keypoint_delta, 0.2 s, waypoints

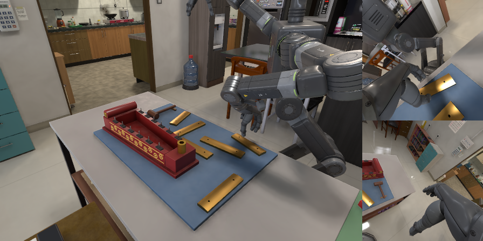R 93 54 1172, 0 100 0, -96 0 27, 96, tips 15 -12 123, 21 106 124, 4 106 125, -13 107 122, -28 104 102. L 263 453 719, 0 100 0, -81 0 -58, 45, tips 15 -17 125, 24 -77 125, 6 -77 125, -10 -40 66, -21 -39 60. Base. Camera 532, -1 49 87, 100 1 0

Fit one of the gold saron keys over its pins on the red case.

R500500500 L506520499494500501506500499t500500500i500500500m500500500r500500500l500499500 B500500500
